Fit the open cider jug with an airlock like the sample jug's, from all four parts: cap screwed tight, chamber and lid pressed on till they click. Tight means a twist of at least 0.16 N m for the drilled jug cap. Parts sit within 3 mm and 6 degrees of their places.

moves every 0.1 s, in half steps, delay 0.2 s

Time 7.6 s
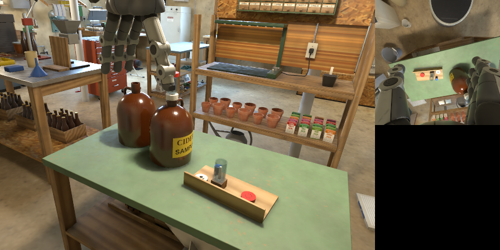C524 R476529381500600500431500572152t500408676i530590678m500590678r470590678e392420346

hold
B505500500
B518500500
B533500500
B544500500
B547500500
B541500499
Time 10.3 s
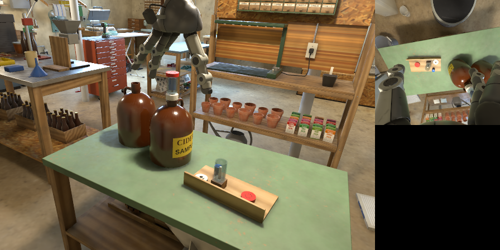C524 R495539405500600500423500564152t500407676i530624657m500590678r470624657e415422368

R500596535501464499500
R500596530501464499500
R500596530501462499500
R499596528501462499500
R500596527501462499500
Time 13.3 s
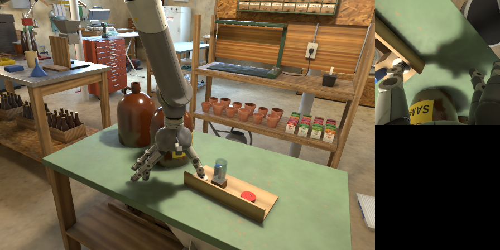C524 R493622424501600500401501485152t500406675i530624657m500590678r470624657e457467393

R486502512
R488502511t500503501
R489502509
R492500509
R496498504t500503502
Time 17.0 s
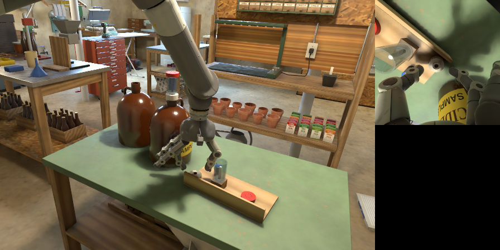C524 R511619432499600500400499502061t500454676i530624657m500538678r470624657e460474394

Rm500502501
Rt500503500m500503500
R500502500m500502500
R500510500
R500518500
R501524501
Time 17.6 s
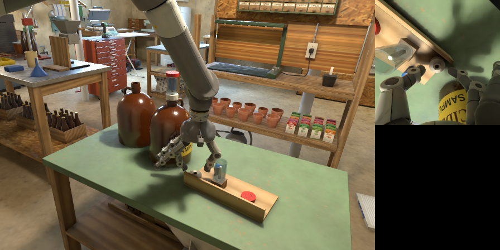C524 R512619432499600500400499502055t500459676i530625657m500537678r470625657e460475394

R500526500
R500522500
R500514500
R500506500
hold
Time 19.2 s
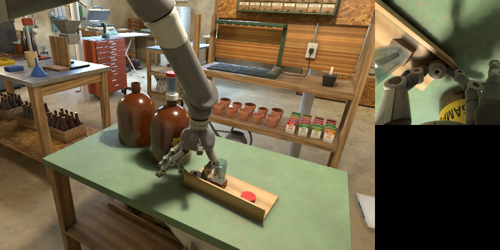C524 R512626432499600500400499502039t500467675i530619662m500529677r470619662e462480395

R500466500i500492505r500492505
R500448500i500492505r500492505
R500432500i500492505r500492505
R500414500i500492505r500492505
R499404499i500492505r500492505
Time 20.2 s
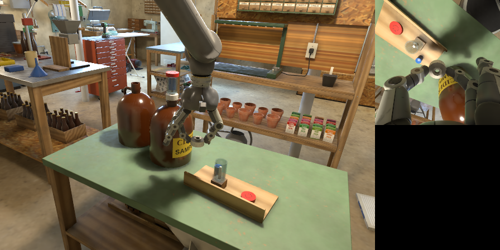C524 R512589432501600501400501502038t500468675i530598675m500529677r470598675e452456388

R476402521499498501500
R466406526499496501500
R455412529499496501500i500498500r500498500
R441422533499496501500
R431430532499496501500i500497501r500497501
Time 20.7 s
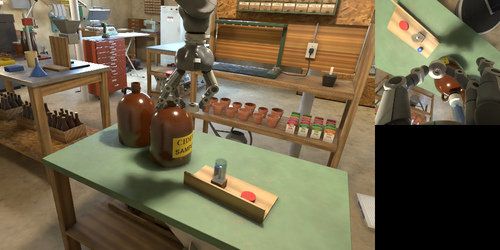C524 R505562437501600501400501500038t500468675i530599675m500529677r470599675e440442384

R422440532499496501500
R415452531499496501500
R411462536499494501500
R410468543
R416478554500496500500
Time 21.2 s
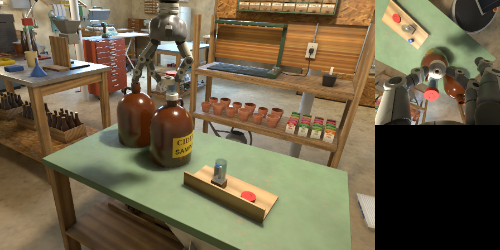C524 R484545446500600500400500496038t500468675i530595676m500529677r470595676e425431381

R424486566500494500500
R439494580499494501500
R452502589
R467510597500496500500
R475516599501496501500
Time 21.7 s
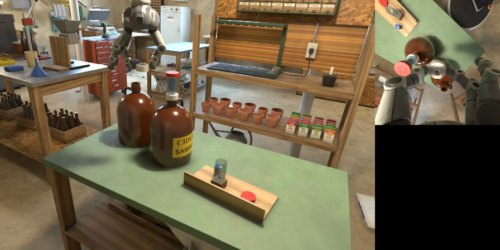C524 R463540464500600500400500491038t500468675i530595676m500529677r470595676e417429385

R478522599501496501500e506550570
R478530596
R473540589501498499500
R470546578501498499500
R473550557
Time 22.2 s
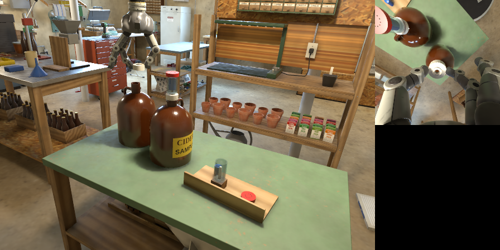C524 R455546491500600499401499488038t500468675i530595676m500529677r470595676e419442404

R479550538
R487540520
R493530507
R499516501
hold
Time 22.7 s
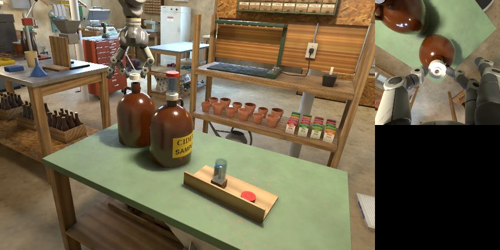C524 R449559503500600499401500488038t500468675i530595676m500529677r470595676e419454416

hold
hold
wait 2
R501506499
R503512500
R503516500
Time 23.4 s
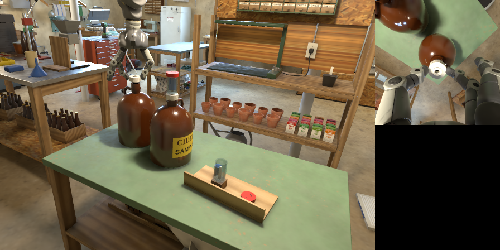C524 R449560503500600500401500488038t500468675i530595676m500529677r470595676e419455417

R500514500
R499514499
R499512499
R500512500
hold
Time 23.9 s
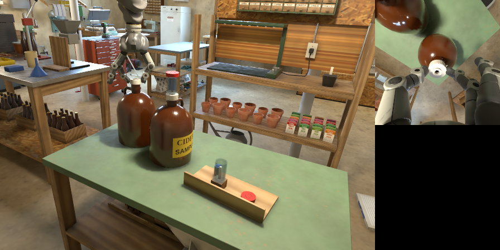C524 R450564503500600500401500488038t500468675i530595676m500529677r470595676e420456417

hold
R499504501500532500500
R500502500500566500500
R500502500501588501500
R500504500501600501500
R497504500500604500500
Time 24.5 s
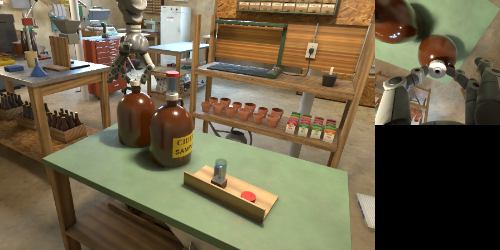C524 R450564503500600500402500521038t500468675i530595676m500529677r470595676e419456418

R496504502500604500500
R496504502500606500500
R497504503499606501500e470508516
R497504503501606501500
R496504502501608501500
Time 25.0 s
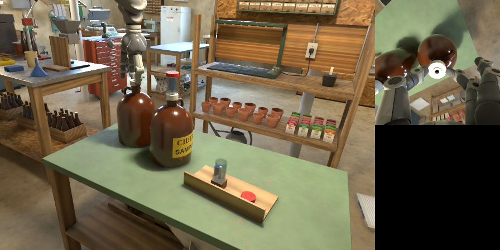C524 R450564503501600500466500594038t500467675i530595676m500529677r470595676e412455420

R497504503500610500500
R496504504500608500500
R496504504500608500500
R496504504501610501500e465514517
R497504506503610500500
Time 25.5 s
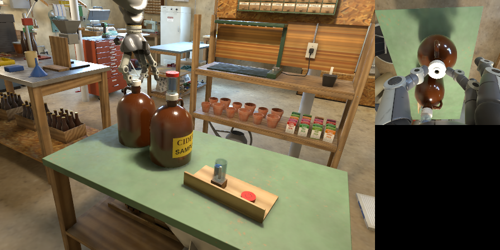C524 R450564503500600499564500577038t500467675i530595676m500528677r470595676e404457424

R497504506501610499500
R497504506500610500500
R499504507500610500500
R499504507501610499500
R499504507501610499500
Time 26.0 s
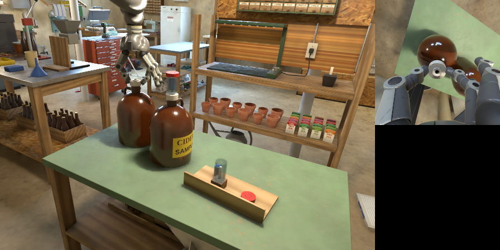C524 R450565502499600500598500481038t500467675i530595676m500529677r470595676e396461428

R500504506500610500500
R502504507500610500500
R503504506501608499500e466532520
R502504504501608499500
R503504503500600500500
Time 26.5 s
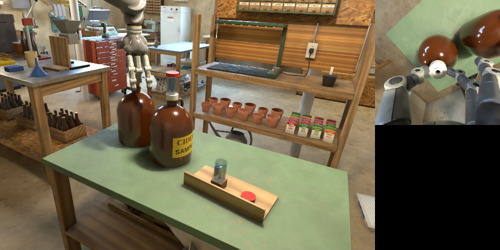C524 R450565503499600500532500405038t500469675i530595676m500531678r470595676e388466432

R503504503500586500500
R503504503499556499500
hold
hold
Rt500508498i500499500m500481495r500499500
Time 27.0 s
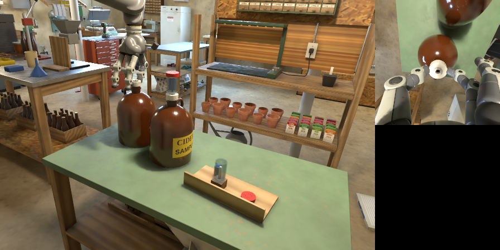C524 R450565503500600500459500409038t500469675i530595676m500531678r470595676e381473436

Rt500504499m500492498
Rt500499500i500501500m500501500r500501500
Rt500498500i500501500m500502500r500501500
Rt500496500m500502500
Rt500495500m500502500
Rt500494501i500511494m500503500r500511494
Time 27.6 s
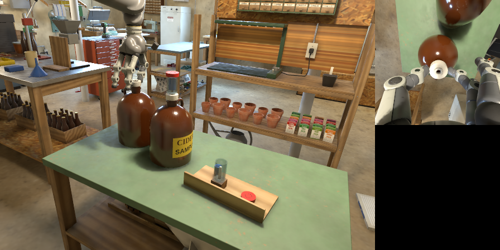C524 R450565503500600500459500409042t500468675i530596676m500534678r470596676e381474436

Ri500518489m500503500r500518490
Rt500496501i500520488m500502500r500520488
R499500499500478500500i500518488r500518488
R497500497500446500500i500513491r500512491
R498498496501418501500i500508494r500508493
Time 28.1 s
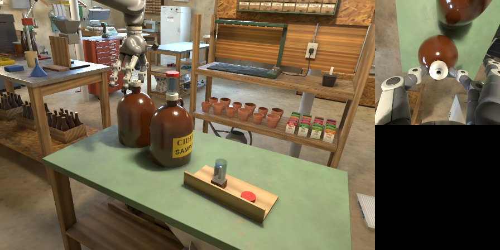C524 R450565503500600500461500408052t500462676i530614665m500537678r470614666e381474436

R500498497501400501500
R501500499500394500500i500501499r500502498
R500500500500394500500i500501499
R499498501500392500500r500503497
R501498501500392500500r500505496e525482487
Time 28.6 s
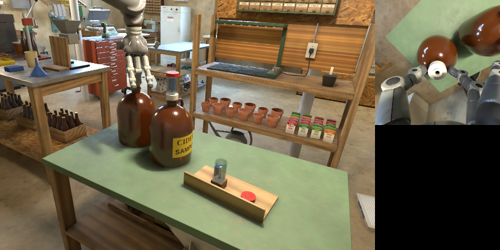C524 R450566503500600500546500411053t500461676i530624658m500537678r470621661e387467432

R503500500500394500500
R500500500500394500500
R500500500500392500500
R500500500500392500500
R500500500500394500500
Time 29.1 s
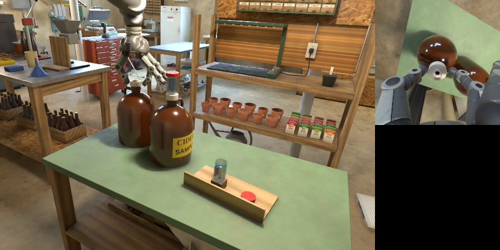C524 R450566503500600500600500497053t500461676i530625657m500537678r470623658e395461429

R500500500499394501500
R500500500499404501500
R500500500500418500500t500502500m500498500r500501499
R500500500500448500500t500510500m500490500
R499500499500480500500t500502500m500497500
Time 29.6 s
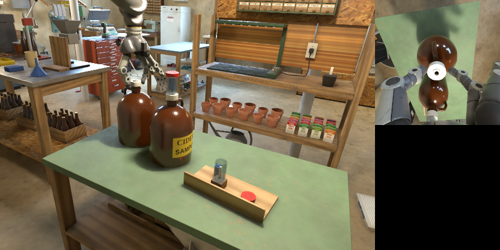C524 R450566503500600500557500582053t500461676i530625657m500537678r470623658e404458425

R500500500t500507499i500497503m500490498r500499501
Rt500509497i500493506m500487496r500496504
Rt500512497i500493506m500484495r500492506
R500500500500502500500i500492506r500491507
R500500500500524500500t500514497i500492506m500484496r500492506e489504506
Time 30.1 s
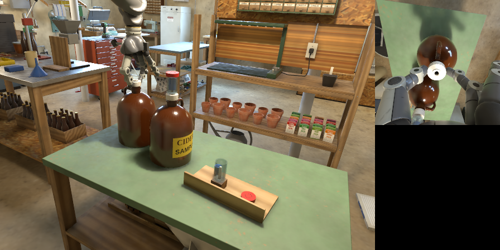C524 R450566503500600500543500590040t500466676i530621661m500529677r470620661e406457424

R501500501500554500500i500492506r500492505
R501500501500578500500i500492505r500492505
R501500499500594500500i500492505r500493505
R501500499500602500500i500493504r500492505
R501500499500602500500i500492504m500483495r500494503
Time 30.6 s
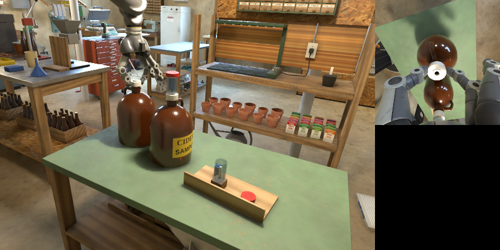C524 R450566503500600500579500561039t500467676i530609669m500529677r470607670e402458425

R500500500500602500500r500500499e465516514
R499500499500604500500i500494503r500500499
R499500499500602500500i500494503r500497501
R499502499500602500500r500494503
R499500499500602500500r500493503
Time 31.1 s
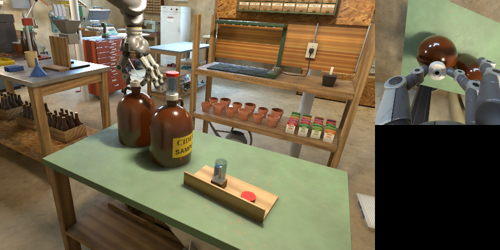C524 R450566503500600500594500466039t500467676i530599674m500529677r470602673e394462429

R499500499500602500500
R497502500500602500500
R497500500501602499500
R497500500500602500500
R496502502500602500500e470534516
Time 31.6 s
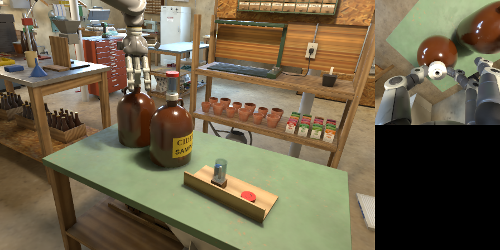C524 R450566502500600500522500402039t500468676i530595676m500529677r470595676e387468433

R496502502500602500500
R496500502500602500500
R497502503500594500500
R497502503501580499500
R496500504501550499500
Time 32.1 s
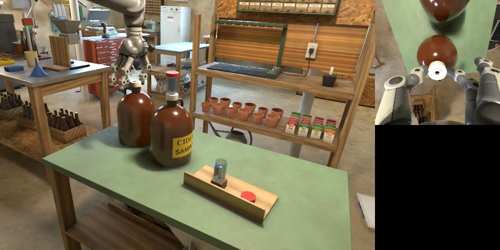C524 R450566502500600500430500428039t500468676i530595676m500530677r470594676e379476437

R496500504500518500500
hold
R497500503
Rt500511497m500484495
Rt500505499m500493498
Rt500499500m500501500
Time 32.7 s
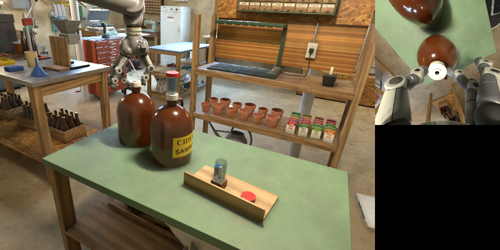C524 R450566502500600500411500454039t500468676i530595676m500529677r470594676e377480438

Rt500498500m500502500
Rt500497500m500503500
Rt500497500m500504500
Rt500495500i500511494m500505500r500511494
Ri500517491r500520489
Rt500497500i500517490
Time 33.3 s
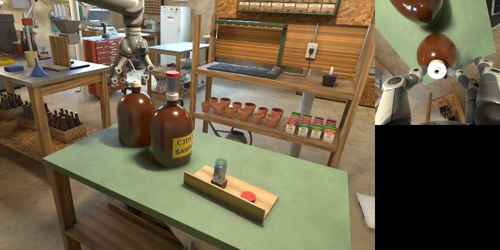C524 R449566503500600500412500453046t500464676i530595676m500533678r470595676e377480438

Rt500499500i500516489r500515490
Ri500512490r500512491
R501500499500476500500i500511491r500510492
R501500499500442500500
R501500499500416500500i500504497
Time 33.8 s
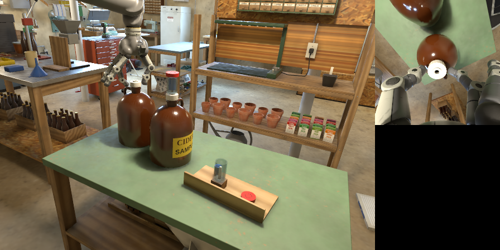C524 R449566503500600500413500451052t500461676i530619661m500536678r470619661e377480438

R501500499500398500500r500502498
R501498499500392500500e522470488
R500498500500390500500
R500500500500388500500
R501500501500388500500
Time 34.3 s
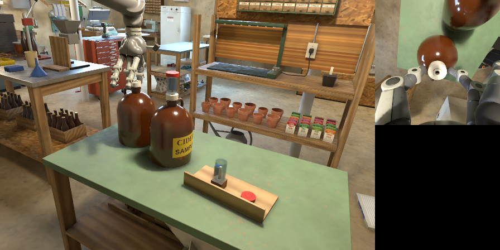C524 R450566502500600500485500401052t500461676i530625657m500536678r470624657e382472435

R503498500500390500500
R500498500499390501500
R500500500499390501500
R501500501500390500500
R500498500501390501500e526482486
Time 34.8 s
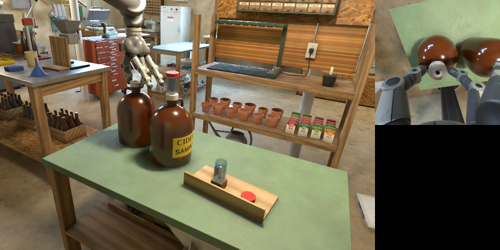C524 R450566503500600500581500441052t500461676i530624657m500536678r470625657e390464431

R499498499500390500500
R500500500500390500500
R500500500500390500500
R500500500500392500500
R500500500499394501500
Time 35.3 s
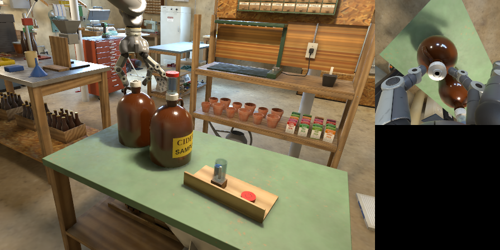C524 R450567503500600500590500544052t500461676i530624657m500536678r470625657e399460427

R500498500499404501500
R500498500500416500500t500501500
R499500499500442500500t500510500m500491501
R500500500500476500500t500503500m500497500r500500501
Rt500508498i500496504m500489498r500497503
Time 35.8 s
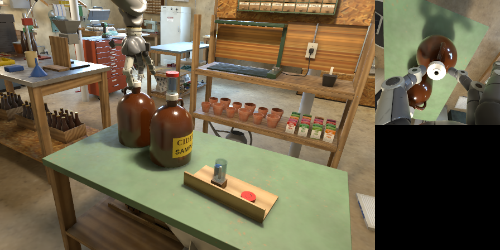C524 R450566503500600500519500598052t500461676i530624657m500536678r470625657e407457423

Rt500500499i500500499m500495500r500500501
Ri500501499
Rt500505499i500501499m500495499r500499500
Rt500512498i500495504m500487496r500496504
Rt500518495i500493506m500479492r500493505
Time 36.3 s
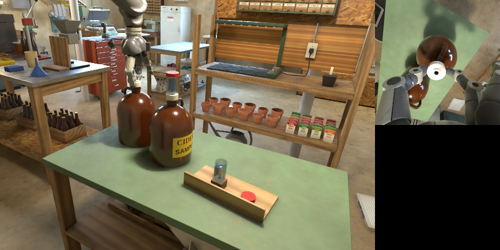C524 R450566503500600500514500599042t500464676i530624657m500529678r470624658e408457423

R500500500500520500500i500492506r500493506
R500500500500550500500t500518495i500492506m500478492r500492506
R500500500500576500500i500492506r500492505
R500500500500594500500i500492505r500492505e468508514
R500500500500600500500t500517496i500492505r500492505
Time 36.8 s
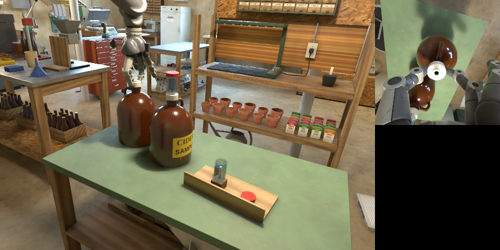C524 R450567503500600500539500592039t500466675i530615665m500528677r470613666e407457424

R500500500500602500500i500492505r500492505
R500500500500602500500i500492505r500492505
R499500499500602500500i500492505
R499500499500602500500i500492504
R499500499500604500500
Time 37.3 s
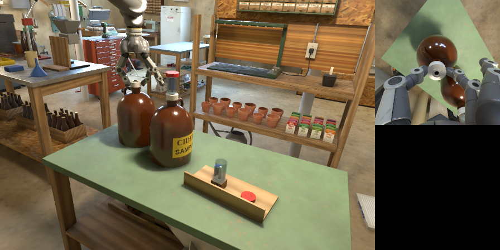C524 R450567503500600500598500518039t500466676i530603672m500528677r470601674e399460427

R500500500500602500500
R499500501500602500500i500497501e467522516
R497500500500602500500
R497500500500602500500
R500500500500602500500
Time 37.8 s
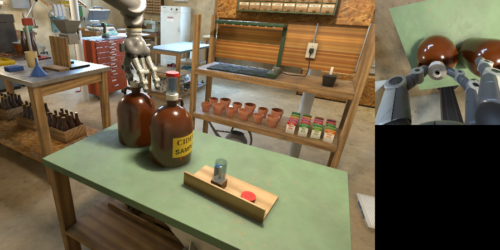C524 R450567502500600500568500427039t500468676i530595676m500529677r470599675e390465431

R497500500500602500500
R497498500501602499500
R499500501501602499500
R499500501500594500500e475534513
R499498501500582500500
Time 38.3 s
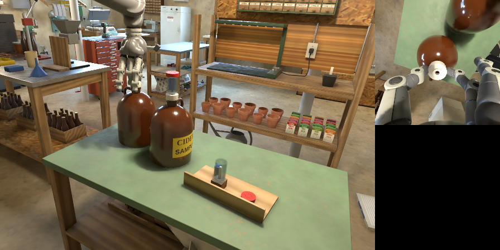C524 R450567502500600500475500403038t500468676i530594676m500530677r470599675e383471435

R497498503500554500500
R499498501501522501500
hold
R500498500500502500500
hold
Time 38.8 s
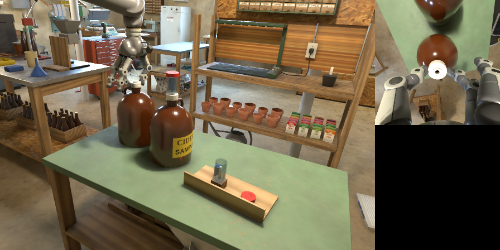C524 R449567503500600500431500428038t500468676i530594676m500529677r470599675e379477437

Rt500514496m500477493
Rt500507498m500489497
Rt500499500m500500501
Rt500498500m500501500
Rt500497500m500502500
R501500499t500497500m500503499
Rt500494500i500510495m500506500r500508495
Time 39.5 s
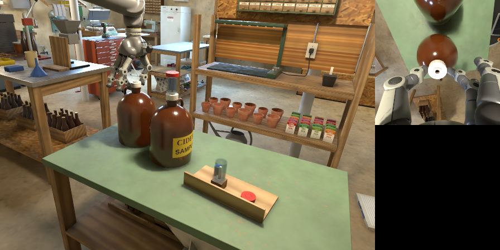C524 R449567503500600500430500428042t500466676i530594676m500532678r470599675e379477437

Rt500495500i500517491r500514491
Ri500517491r500519487
Ri500516490r500515489
Rt500501500i500515489m500499500r500512491
R500488500t500501500m500499500r500508494
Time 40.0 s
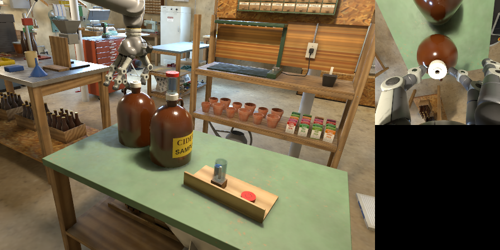C524 R449567503500600500430500429053t500461676i530610668m500537678r470614665e379477437

R500470500i500507494
R504454487500496500500i500503497r500502498
R510446471500490500500i500502498
R517448448500482500500
R524458422500474500500r500503497
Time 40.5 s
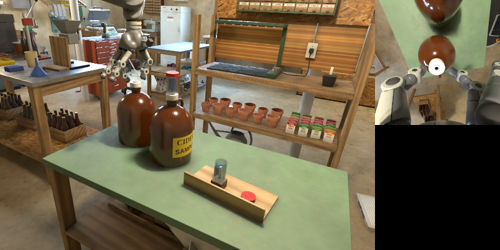C524 R450559501500600500432500427052t500461676i530623658m500537678r470623659e379474436

R529470405500466500500
R532480399499460501500
R530488398497458500500
R533494398499458499500
R533502398499458499500
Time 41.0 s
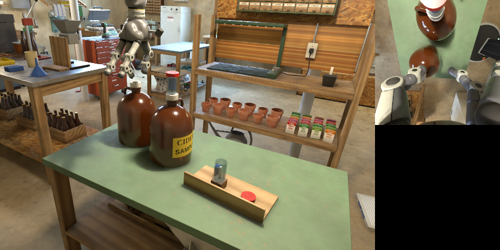C524 R458550478500600501457501410052t500461676i530624657m500537678r470622659e378456426

R536508398497460500500
R539516403497466500500e530470470
R542524406497472500500e534480477
R547532413499480501500e542490487
R554540419500492500500e550502499
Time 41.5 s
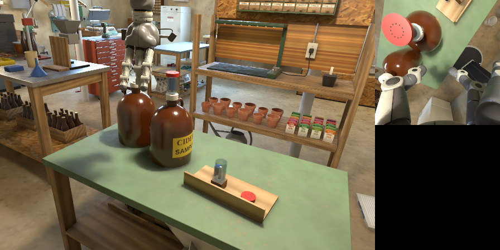C524 R468553450500600500494500400052t500461676i530624657m500537678r470622659e385442414

R563548430
R569552441
R574556451
R579556461
R585556469
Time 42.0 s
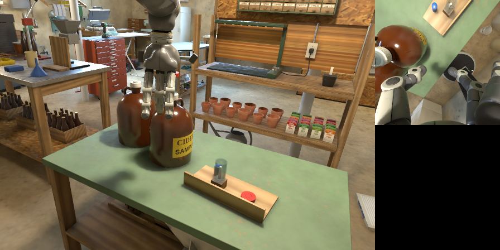C524 R485566430500600500500500400052t500461676i530624657m500537678r470622659e400444414

R588556477
R588556483
R588554486
R589554488
R586554491
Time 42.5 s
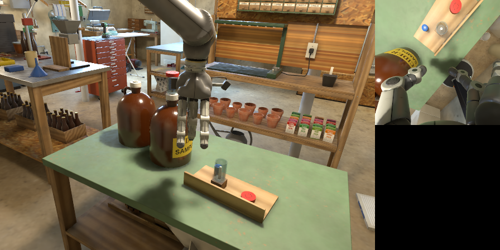C524 R508582423499600500500500400052t500461676i530624657m500537678r470622659e423459418

R578550495
R564544498
R544538499
R524532500
R511520502
